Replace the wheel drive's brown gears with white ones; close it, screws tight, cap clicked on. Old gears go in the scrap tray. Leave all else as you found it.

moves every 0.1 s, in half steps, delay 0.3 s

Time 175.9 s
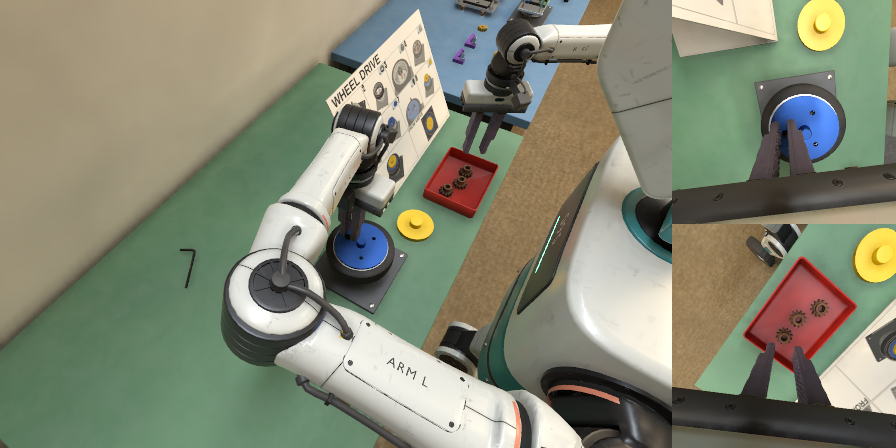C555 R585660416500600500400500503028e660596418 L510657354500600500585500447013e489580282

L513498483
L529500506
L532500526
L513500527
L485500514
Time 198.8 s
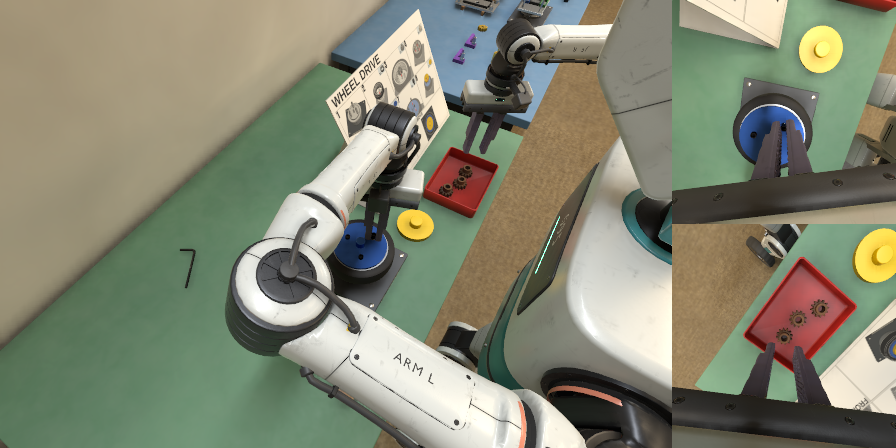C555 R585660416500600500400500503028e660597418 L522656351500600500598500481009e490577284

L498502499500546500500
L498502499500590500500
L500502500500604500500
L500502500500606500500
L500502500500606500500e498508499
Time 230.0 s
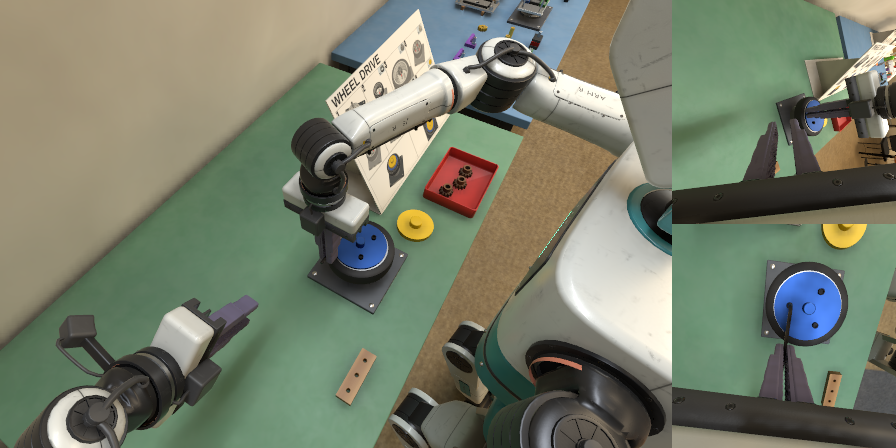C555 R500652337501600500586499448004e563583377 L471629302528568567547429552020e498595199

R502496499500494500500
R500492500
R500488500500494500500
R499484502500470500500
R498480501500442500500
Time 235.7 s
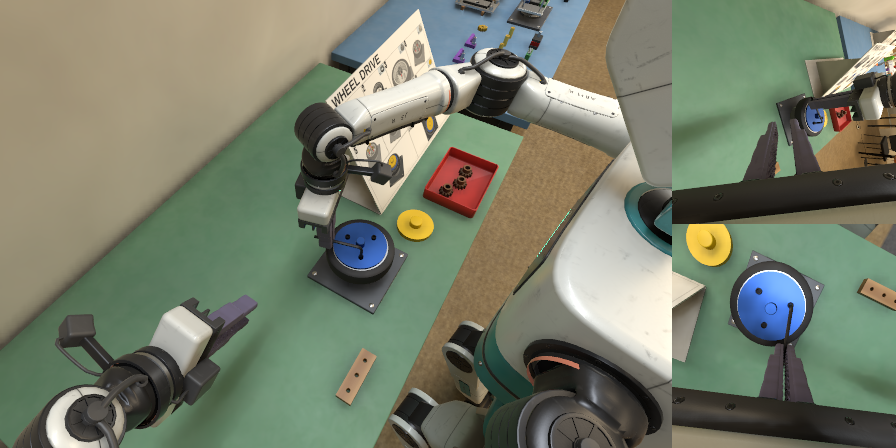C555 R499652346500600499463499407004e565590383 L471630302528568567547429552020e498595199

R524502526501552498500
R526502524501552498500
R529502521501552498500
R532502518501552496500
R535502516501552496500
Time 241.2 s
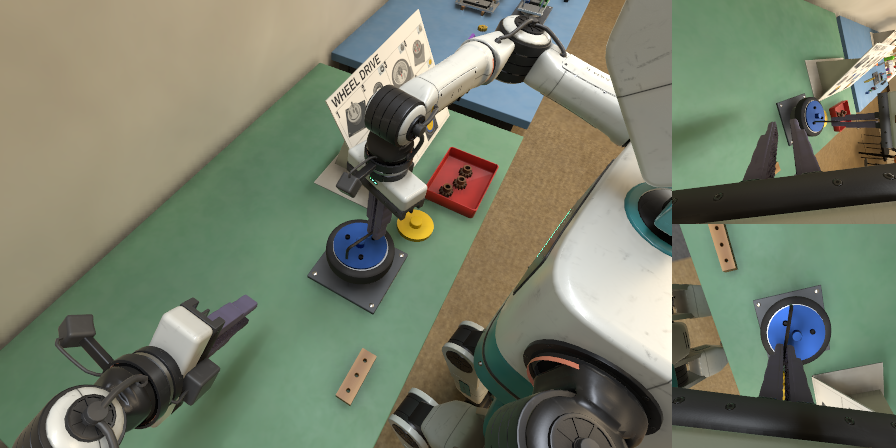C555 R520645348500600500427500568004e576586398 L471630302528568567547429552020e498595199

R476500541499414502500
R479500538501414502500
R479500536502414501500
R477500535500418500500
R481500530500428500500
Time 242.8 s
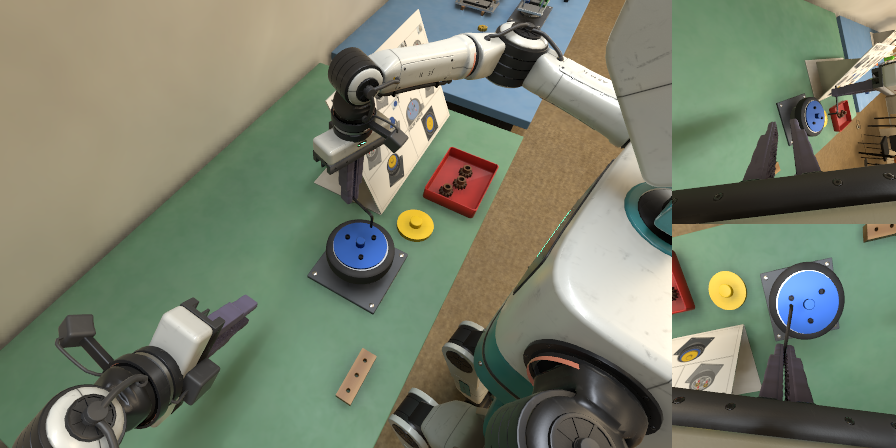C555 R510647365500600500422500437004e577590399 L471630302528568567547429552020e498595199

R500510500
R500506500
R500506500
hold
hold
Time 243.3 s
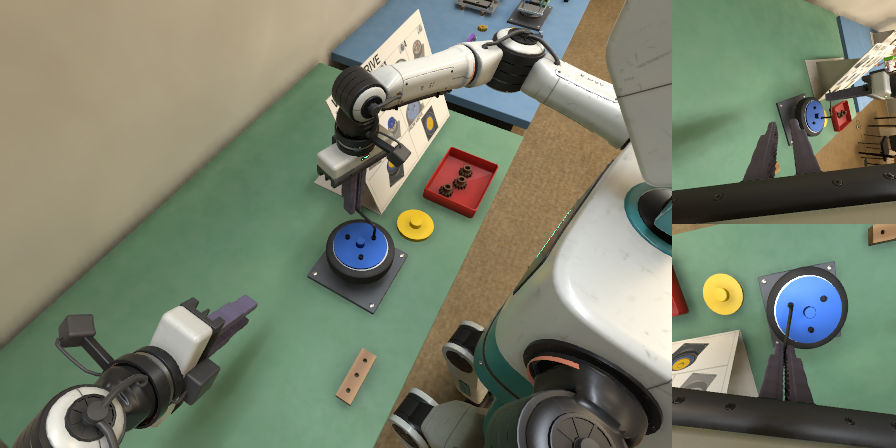C555 R511651364500600500423500437004e577592399 L471630302528568567547429552020e498595199

hold
R512500508500522500500
R523500515500544500500
R529500515500552500500
R532500513500552500500
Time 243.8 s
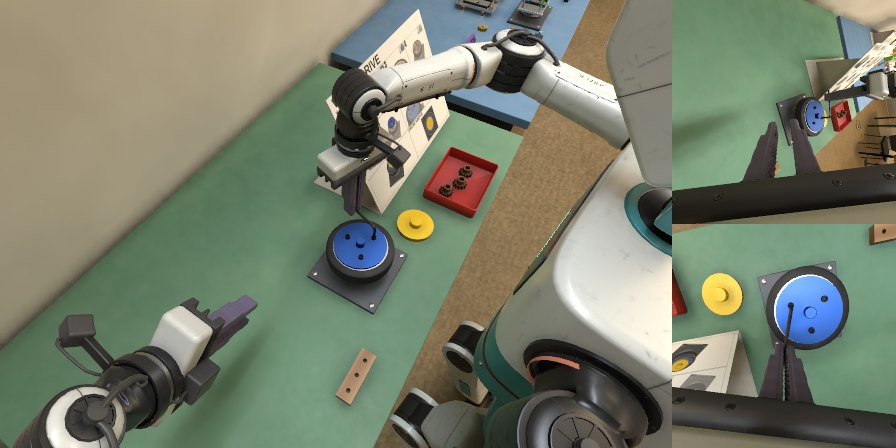C555 R512652365500600500418500442004e578592400 L471630302528568567547429552020e498595199

R533500509501550498500
R534500506501550498500
R535500502499552498500
R536500498499552498500
R535500495499550498500
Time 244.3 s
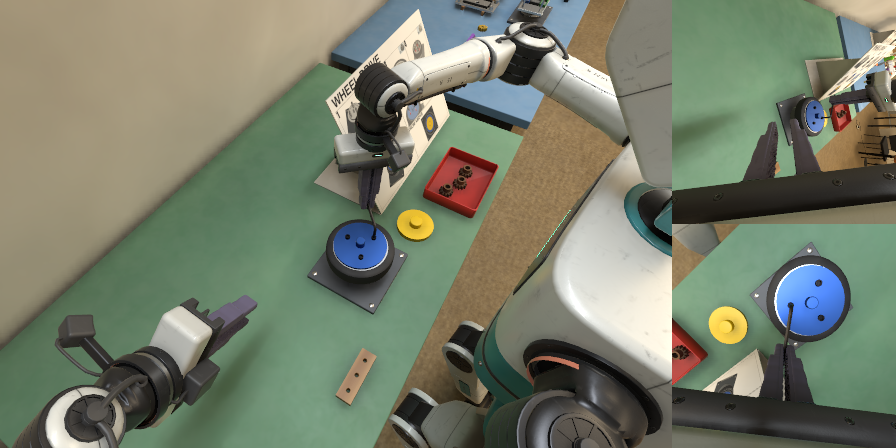C555 R520652368499600500401499489004e585592406 L470630302528568567547429552020e498595199

R536500492499550498500
R535500487499552496500
R534500483499552496500
R533500480499550498500
R531502478497550497500
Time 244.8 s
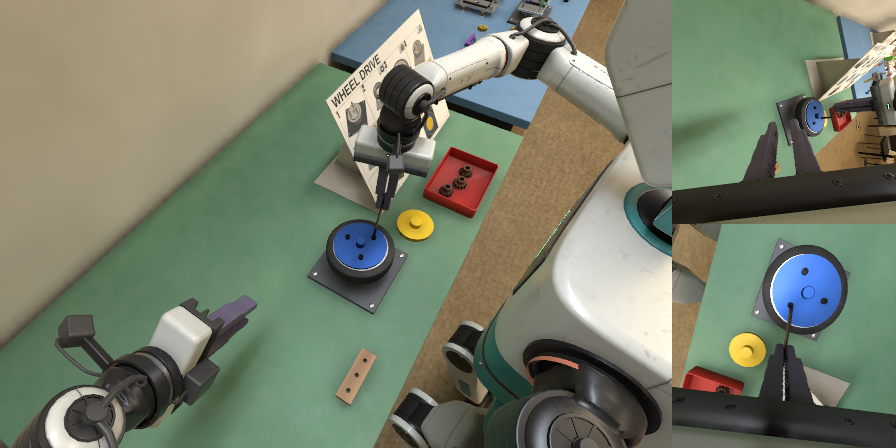C555 R528652367499600501408498539004e590592410 L470630302528568567547429552020e498595199

R529500473497552497500
R527500470497552497500
R525500466496552499500
R521500462496552499500
R517500461497552497500
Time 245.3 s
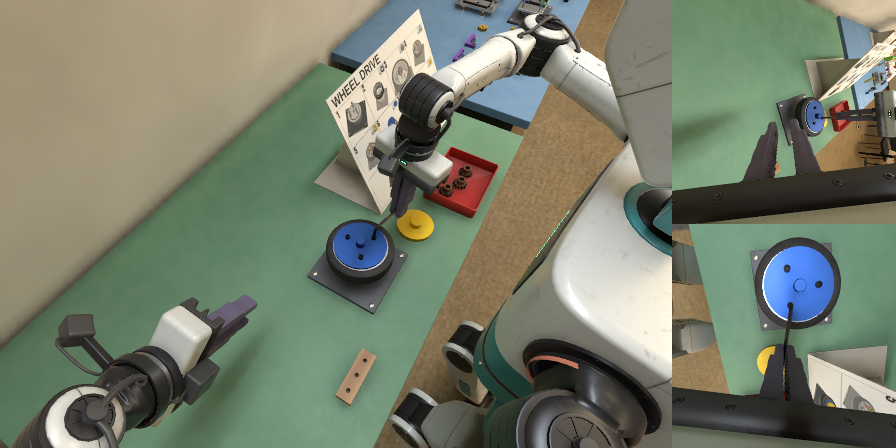C555 R535652362499600501437498578004e592591411 L470630302528568567547429552020e498595199

R514502458497552497500
R510502457496552499500
R507502456496552499500
R501502454496554499500
R497502453494554500500
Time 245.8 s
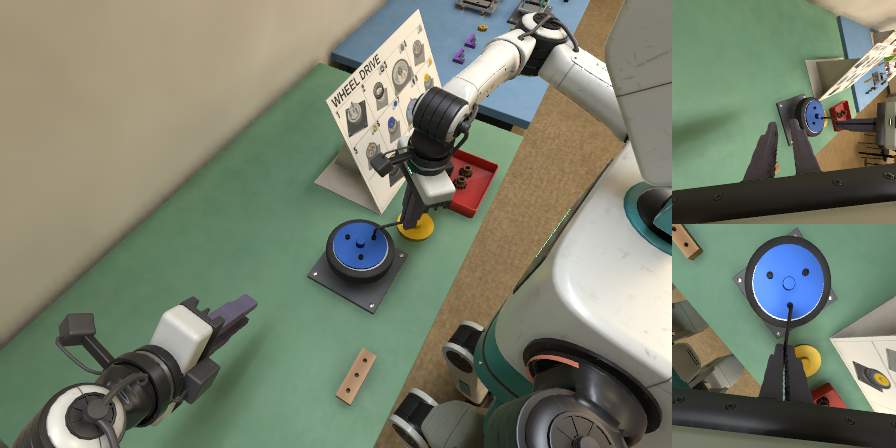C555 R539652354499600502483498598004e589590409 L471630302528569567547429552020e498595199

R491502454494554500500
R487502452496554501500
R482502453496554501500
R477502456495554503500
R472502459494554505500
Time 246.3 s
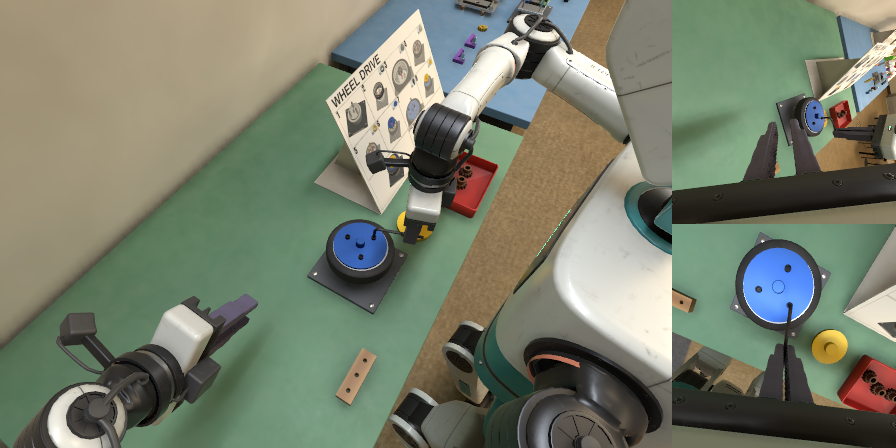C555 R538652346501600503532497595004e582588404 L471630302528569567548429552020e498595199

R468502459494554505500
R463502462494554505500
R458502465494556505500
R455502470496556505500
R451502473496556507500
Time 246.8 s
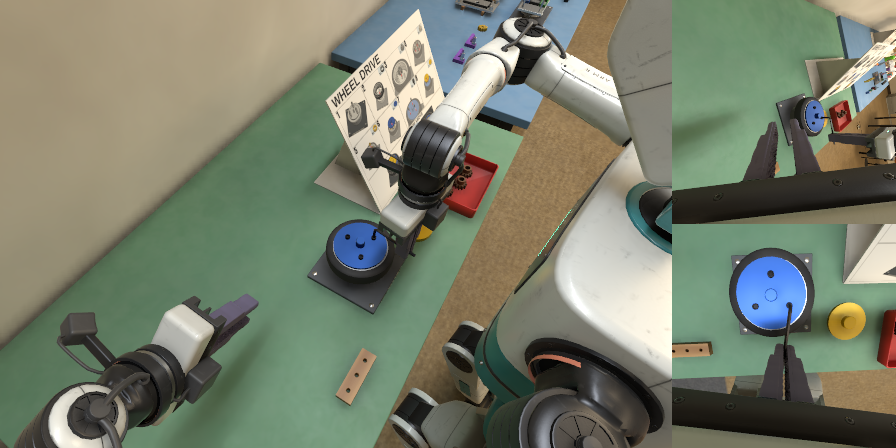C555 R534652339502600502573497568004e576587397 L471629302528569567548429552020e498595199

R448502479496556507500
R446502484498556508500
R443502490498556508500
R443502494499554510500
R455502497499536510500
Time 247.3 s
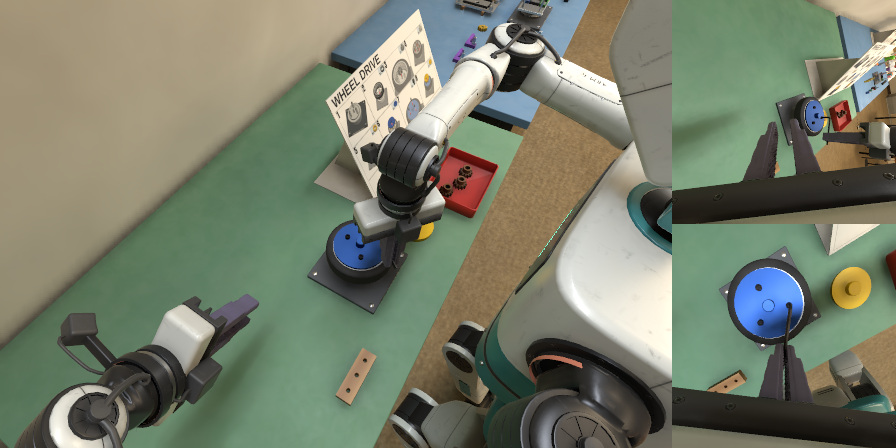C555 R526652335504600501597496524004e571586391 L471629302528569567548429552020e498595199

R465502498
hold
hold
R496502501500482508500 L496504499500500500503
R516500501498462508500
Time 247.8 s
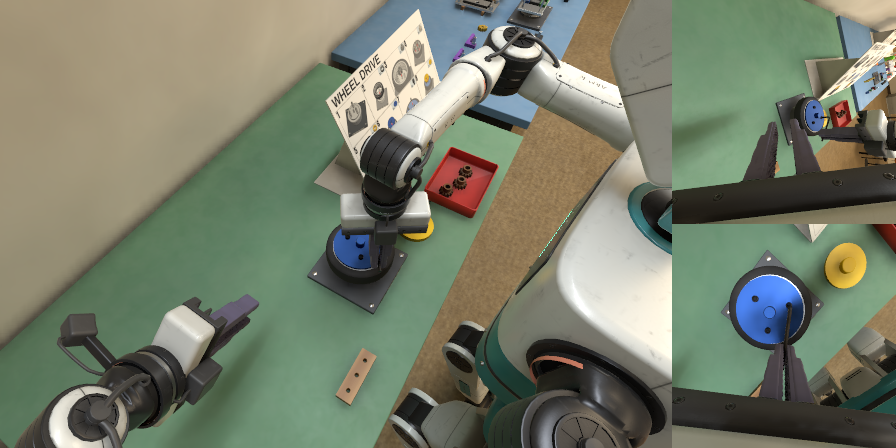C555 R522652334504600500600496501004e570586389 L471629302528569567548429552020e498595199

R518498501499468504500
R508494500
R501492498
R498488499
R497472503496494505500
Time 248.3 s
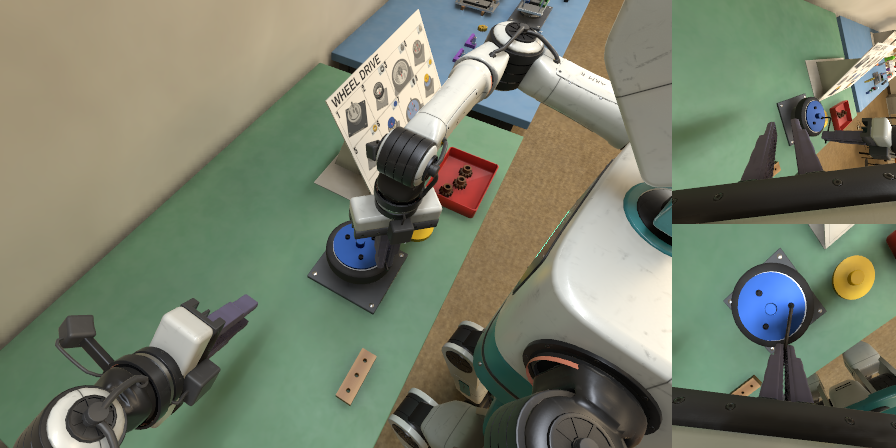C555 R525651334500600500598500520004e572586393 L471630302528569567548429552023e498596199

R496458505490488512500 L503500505
R493462510482480520500 L522496523
R488472511476472526500 L543494544
R488478513475468530500 L557492560
R488478513476468533500 L567492570
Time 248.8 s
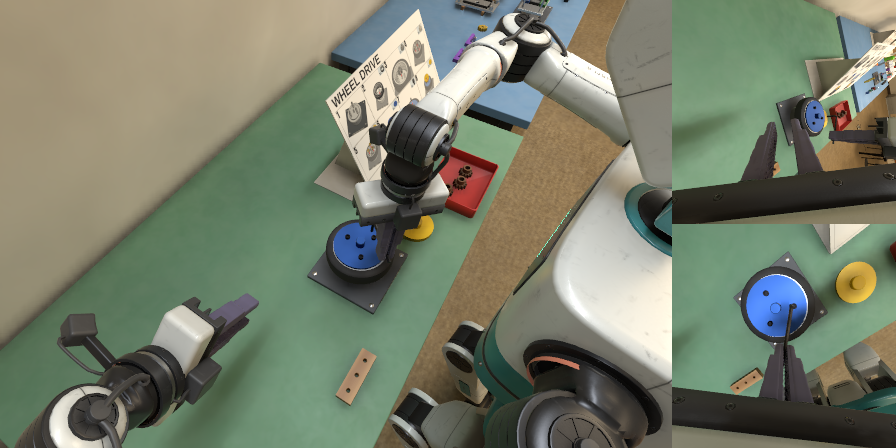C555 R524643335491599492595511528004e577585398 L473629304528568567548429552023e498595199

R486480513477470535500 L571490573
R488484513479472536500 L571490573e470492537
R487486515483472539500 L571490573e466486546
R487488515483474539500 L571492573e464484552
R490490512486478535500 L570496575e461484564
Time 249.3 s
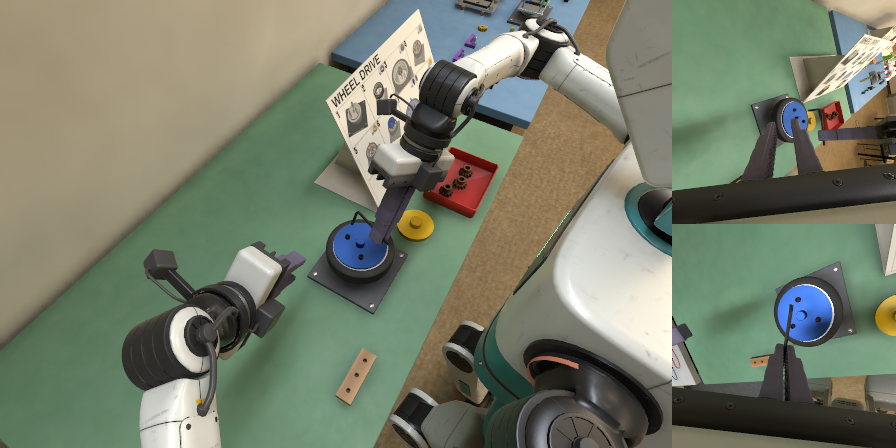C555 R521638339467588465574547548004e596596413 L491627323528569567548430553023e491594206

R493492508490484528500 L566502573e461484568
R496496505494492515500 L552514563501500498500
L535524550
L517518528
R501500498500500500500 L504506507
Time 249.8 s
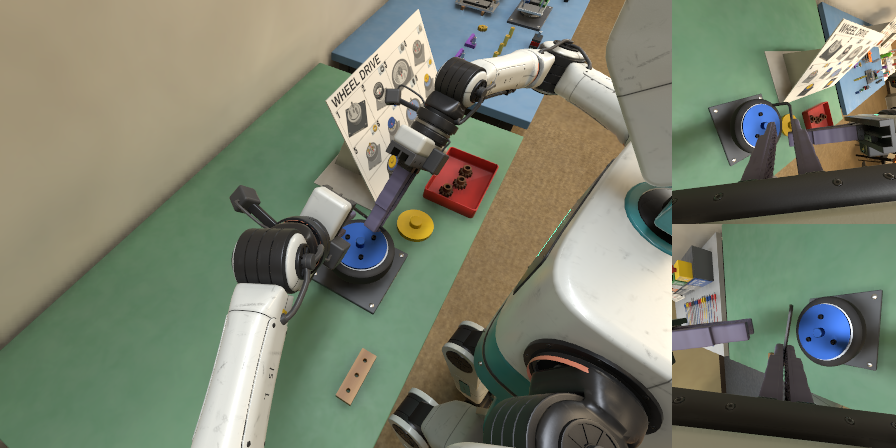C555 R518635342452571448548570552004e610608418 L509627343528569567548430553023e481590224

hold
hold
hold
hold
L502508507500500500497
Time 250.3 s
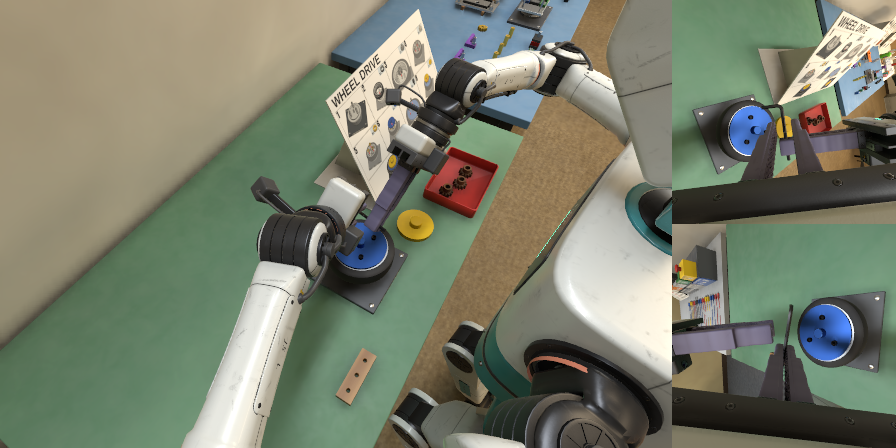C555 R518635342452571448548571552004e610608418 L511630346528569567547429552023e479590227

L506516514
L507518519
L506514516
L504508509
L501504502
hold
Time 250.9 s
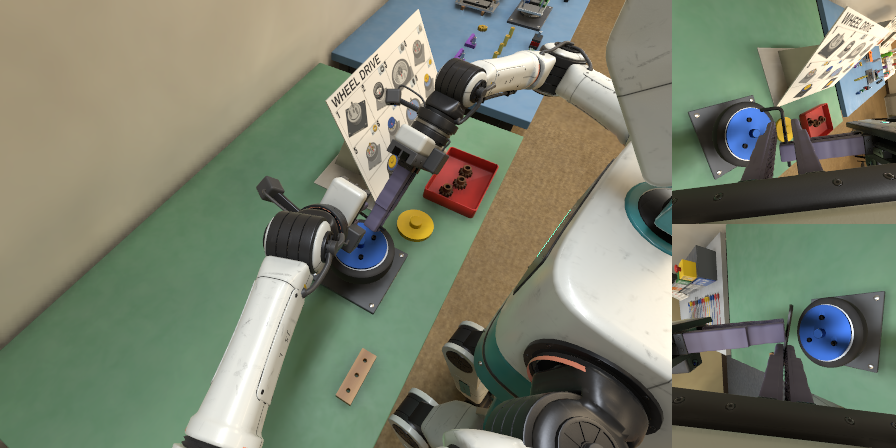C555 R518635342452571448548571552004e610608418 L513633350529569567547429552020e478591231

L500500500500500500480
hold
hold
hold
hold
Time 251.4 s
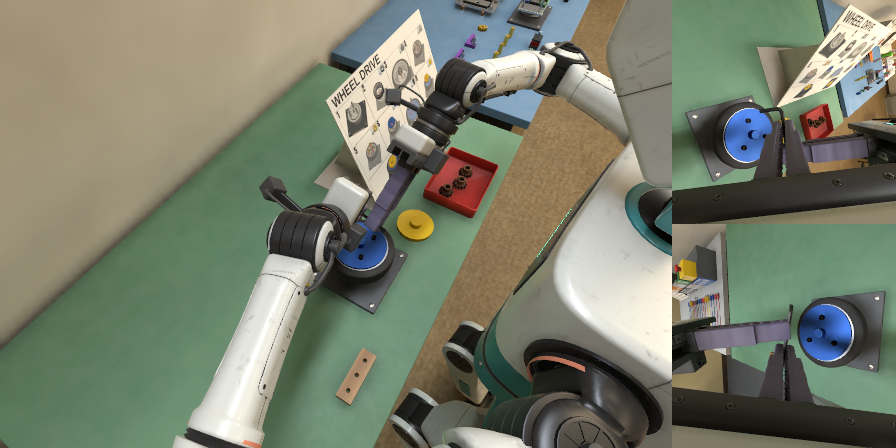C555 R518635342452571448548571552004e610608418 L513634350529569567547429552005e477591232

hold
R500500500500500500518
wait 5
R507490506
R517474520
R528476531508498494500
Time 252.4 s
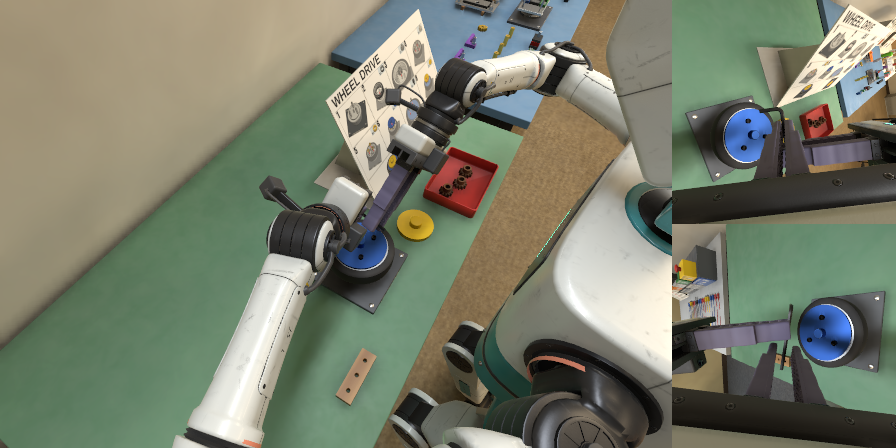C555 R518635342452571448548571552022e610608418 L513634350528569567547429552005e477591232

R537498538522498481500
R538512542529500471500 L494502492495500503500
R539516545532500470500 L483504478485500508500
R541516545534500470500 L472504469474500511500
R543514546534500470500 L466504461467500513500
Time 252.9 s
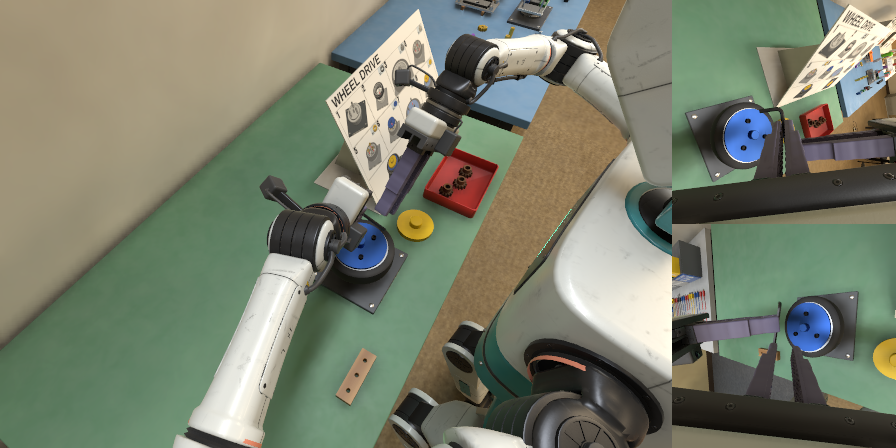C555 R526633350462582458556557561022e611600419 L512634350528570566548430553005e477591232

R541512545532500470500 L463506454463500514500
R541512545532500470500 L462506451462500516500e497466530
R538510542531500472500 L461506453462500516500e499462533
R532506534525500478500 L461506453462500516500
R520504523517500486500 L462504451462500516500
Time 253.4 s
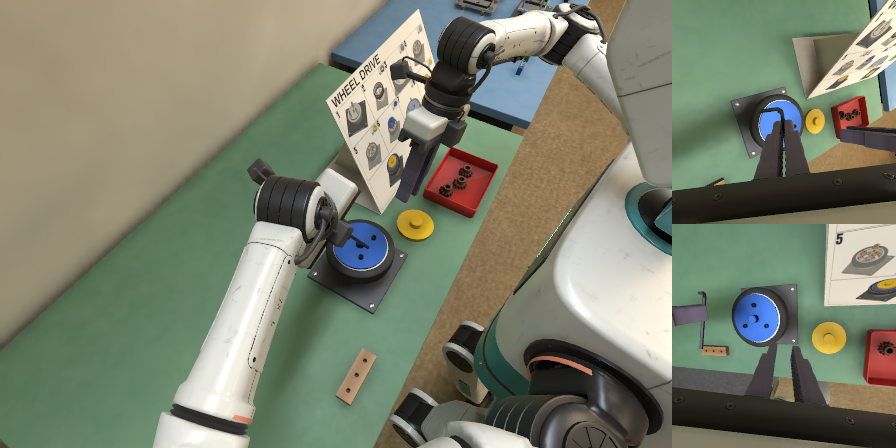C555 R538636363488598487566518573022e604588417 L503635338518589541555456571005e477584237

R507502510508500494500 L462502451462500516500
L465502456466500515500
R500500500 L470502466473500513500
L481500478483500510500
L493500490
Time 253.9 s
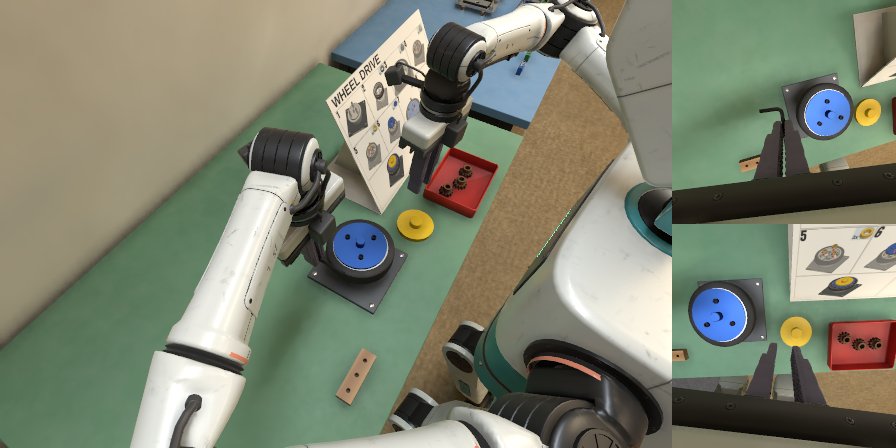C555 R542637369500600500568500574022e600585414 L493636325504600508559491580005e477576246

hold
hold
hold
R505524504500500500534 L474510511502510501500
R510550509 L446522522504520501500
R513568512 L428530531506528502500
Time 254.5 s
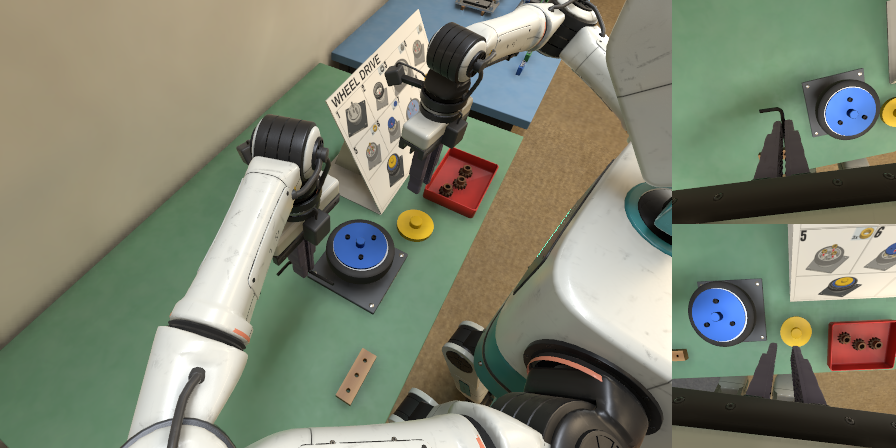C555 R543637368500600500568500574022e600585415 L490636322500600500559500580005e477575248

R517576513 L417534536509532505500e495518511
R519580514 L412534537510534507500e495518509
R519578514 L412534537510534507500e496518515
R516564511 L412536539508534507500
R510548509 L410534538510534507500
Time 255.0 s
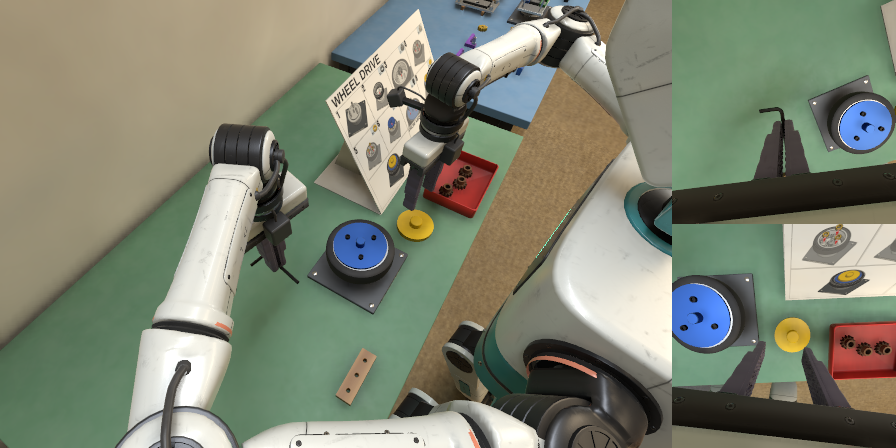C555 R546654371500600500567500574056e606594418 L473643330499600505576497565005e475580251

R505526506 L410534538511534505500
R502508501 L412534539511534505500
L412534539510532507500
L412536537510532507500
L419546535510534507500
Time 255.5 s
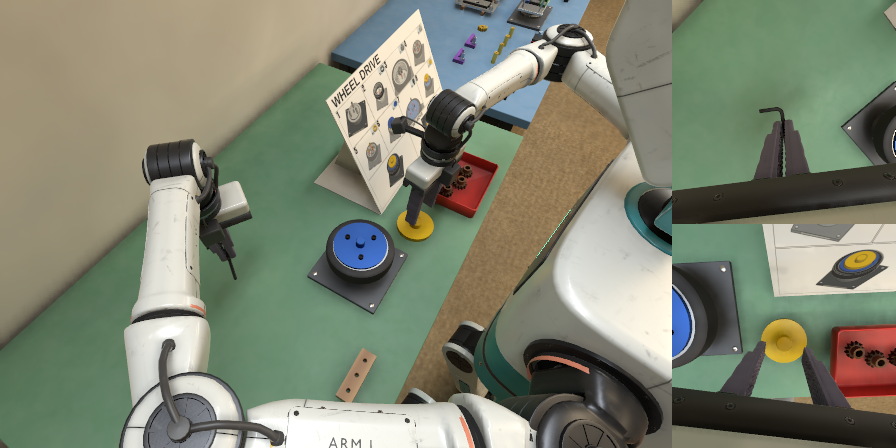C555 R549667374500600500568500574056e609600419 L448653340499599514593496536005e474587261

L430556532508532507500
L453562524507522506500
L478560512503512505500
L490534505
L498510501
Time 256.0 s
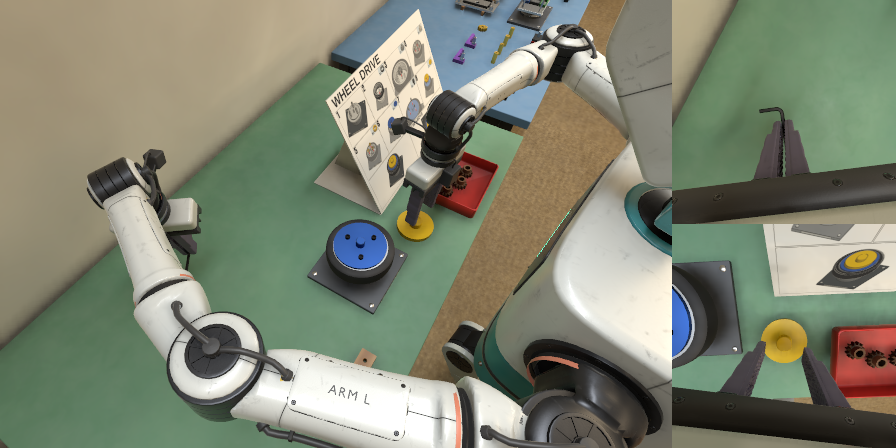C555 R549667374500600500568500574056e609600419 L427666349500597523600498506005e477598278

L500500500502500501500
L500500500
R500504500500500500492 L500504500
R499522502e500500500 L500522500
R499538504e497510497 L500538500
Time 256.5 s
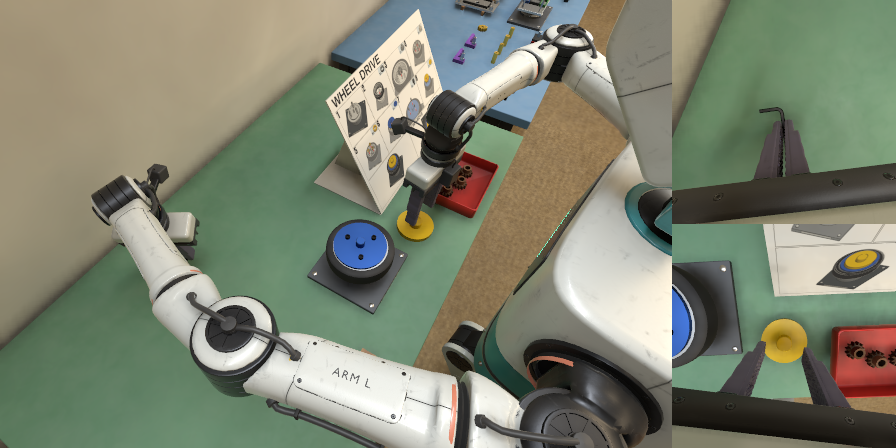C555 R549667374500600500568500574056e609600419 L425673350499597524600500502005e477600279

R498536501 L499534502
R500526500500500500500 L499520502
R500522500 L502510501
R500520500
R500512500
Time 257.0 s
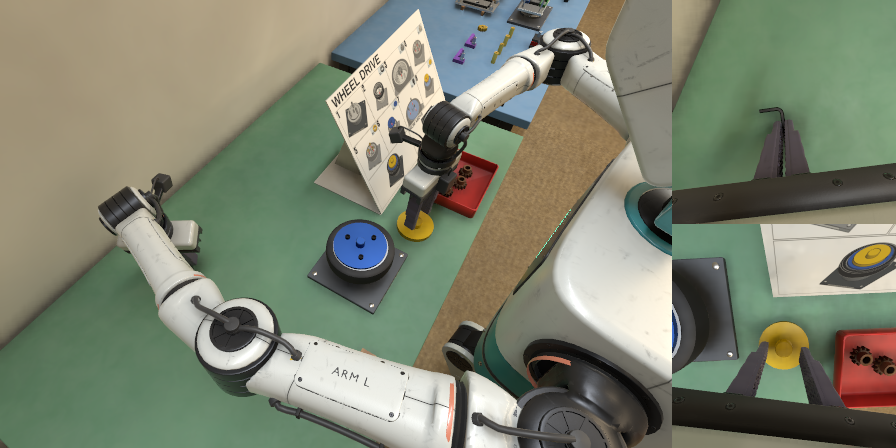C555 R549674374500600500567500574048e609603419 L425679350500597524600500503005e478604281

hold
hold
R500500500500500500460 L500502500500500500513
R500500500500500500460
R500500500500500500460
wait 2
R500500500500500500471
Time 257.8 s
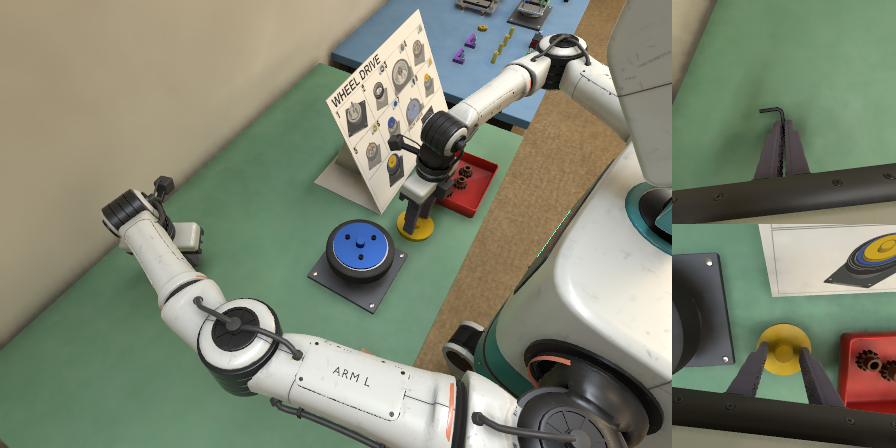C555 R549677374500600500567500574048e609604418 L425680350499597524600500503005e478604281

R500498500 L500500500
R500486500 L500488500
R498468499 L502470499498500499500
R495446496 L510442486494500500500
R492428493 L525428470488500499500
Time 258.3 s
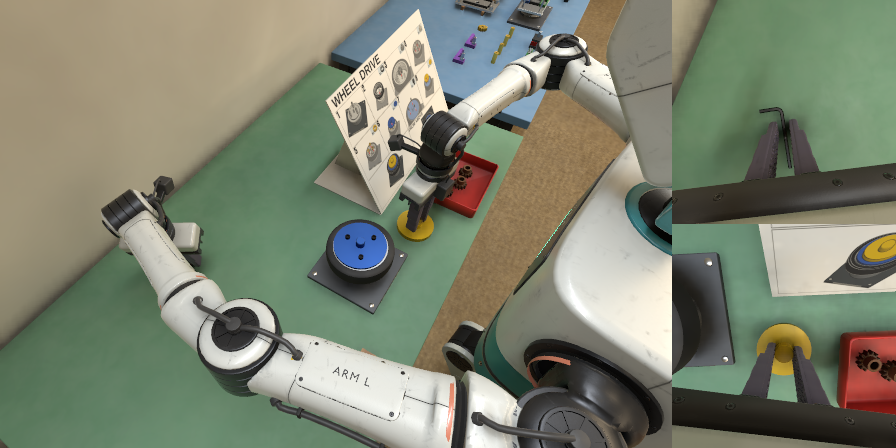C555 R549677374500600500567500574027e609604418 L425680350499597524600500503018e478603281

R482418484 L543436446480500498500
R469416477 L556454429473500499500
R456424464 L556468431473500499500
R446436455 L546478443478500498500
R435460450 L527488466
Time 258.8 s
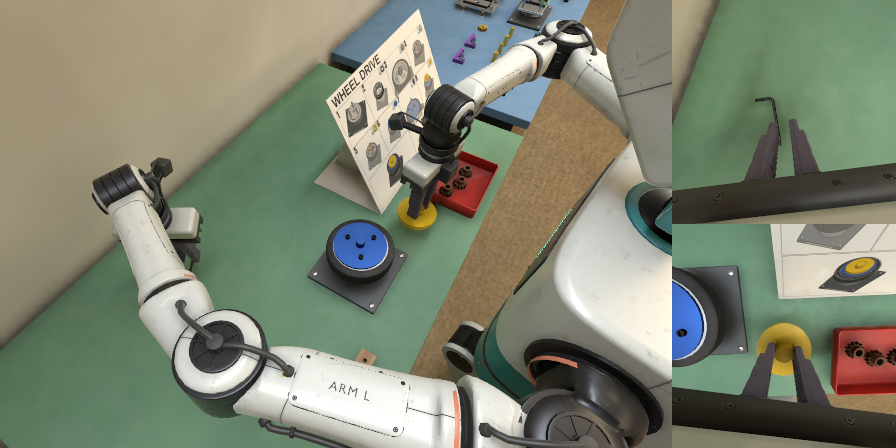C555 R546659371500600500567500574027e604594417 L432664341499599512600500503018e475593269

R427480443
R426494441
R427500441 L501502502498500499500
R435502450499500502500 L502500501
R449504462
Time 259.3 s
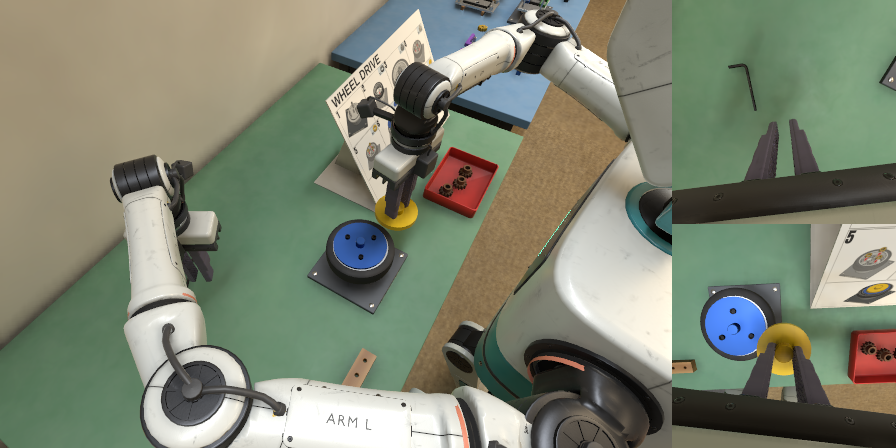C555 R528646358501600500567499574027e583588404 L440660331500600500600500503018e474590264

R471502479
hold
R500500500
hold
R500504500
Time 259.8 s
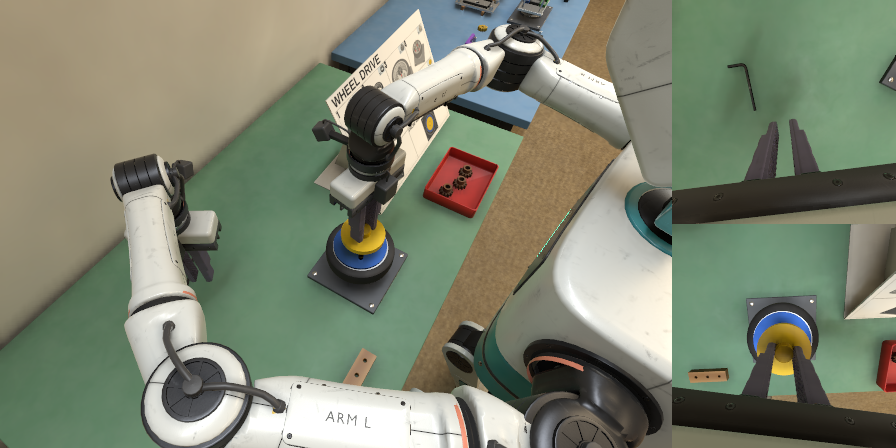C555 R515647347501600500567500574027e573588394 L440660331500600500600500503018e474590264

R498512499
R498520501
R498520501
R498516501
R500516500
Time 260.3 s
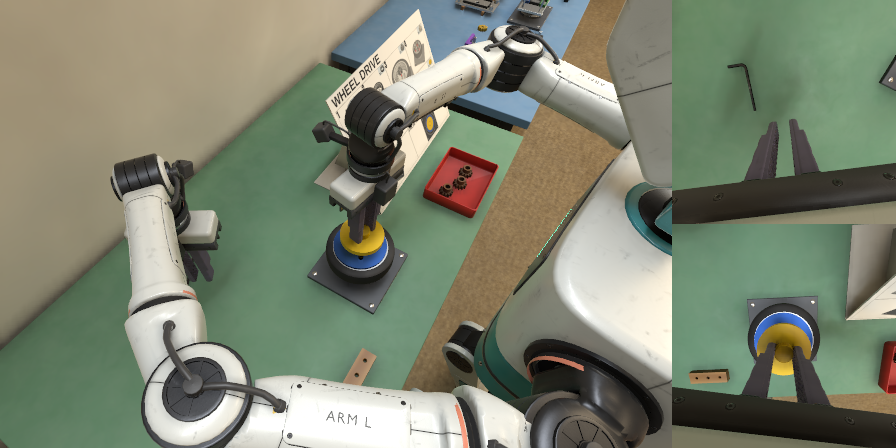C555 R515649347500600500567500574027e573589395 L440660331500600500600500503018e474590264

R500516500
R500510500
hold
R500500500
hold
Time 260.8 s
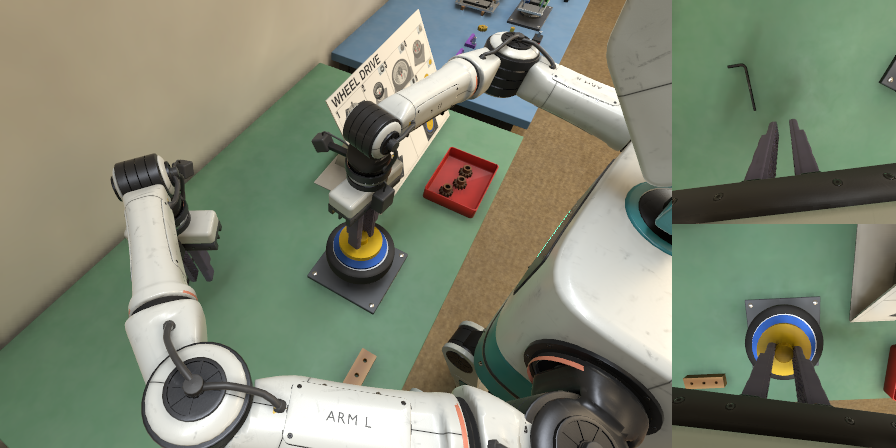C555 R515653347500600500567500574027e573591395 L440660331500600500600500503018e474590264

R500502500
R500506500
R500512500
R500516500
R500520500
R500520500
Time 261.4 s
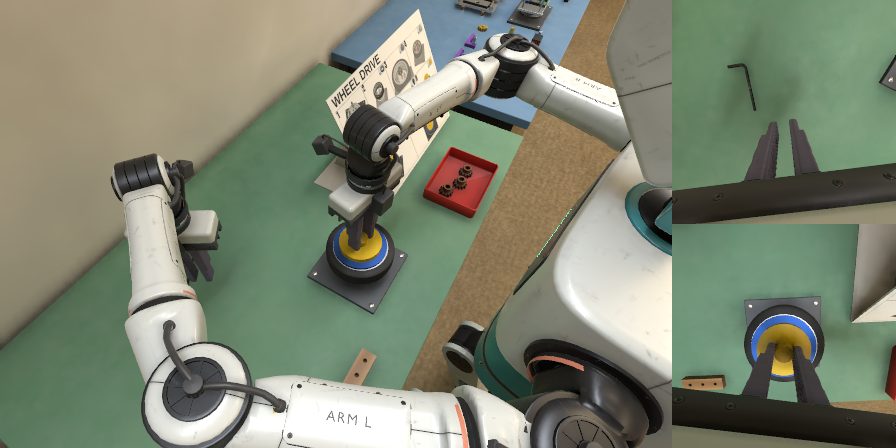C555 R515654347500600500567500574027e573592395 L440660331500600500600500503018e474590264

hold
hold
R500514500
R500508500
R500502500
R500496500
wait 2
